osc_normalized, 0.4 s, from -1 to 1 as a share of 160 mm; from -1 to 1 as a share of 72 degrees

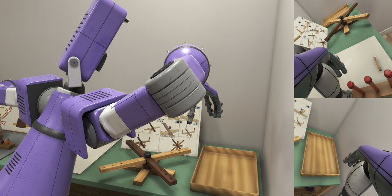R 404 -267 380, 0 0 -100, 100 0 0, 96, tips 15 -12 123, 21 106 124, 4 106 125, -13 107 122. L 206 556 144, -1 1 -100, -69 72 1, 40, tips 15 -20 124, 24 -74 126, 6 -75 125, -10 -40 66. Base. Camera -340 -862 699, 62 74 -26, 76 -65 0

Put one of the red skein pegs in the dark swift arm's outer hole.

[0.000, 0.000, 0.000, 0.000, 0.000, 0.000, -1.00, 0.000, 0.000, 0.000, 0.000, 0.000, 0.000, 0.000, 0.000, 0.000, 0.000, 0.000, 0.000, -0.017, -0.009, -0.145, -0.002, -0.002, -0.001, 0.39, 0.002, -0.025, 0.003, 0.000, 0.045, 0.000, 0.000, 0.038, 0.003, 0.000, 0.000, 0.000, 0.000, 0.000, 0.000]
